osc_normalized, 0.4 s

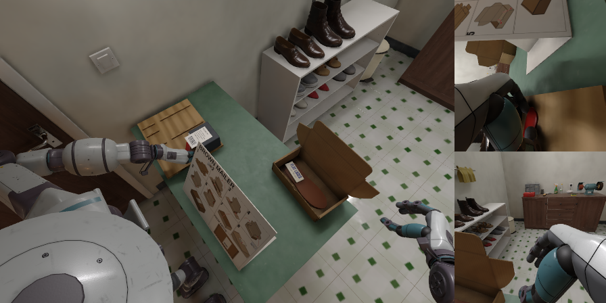R 777 -251 1029, 12 56 -82, 99 -9 8, 50, tips 21 23 153, 30 93 154, 6 93 154. L 420 485 821, 50 36 -79, -62 78 -3, 18, tips 24 -30 133, 26 -82 136, 8 -54 85. Base. Camera 306 -97 1735, 26 44 -86, 79 -61 -7

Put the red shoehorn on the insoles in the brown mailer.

[0.000, 0.000, 0.000, 0.000, 0.000, 0.000, 0.17, 0.000, 0.000, 0.000, 0.000, 0.000, 0.000, 0.000, 0.000, 0.000, -0.123, -0.018, -0.004, -0.134, 0.170, -0.014, 0.76, -0.001, -0.009, 0.002, 0.000, 0.007, -0.003, 0.000, 0.000, 0.000, 0.000, 0.000, 0.000]
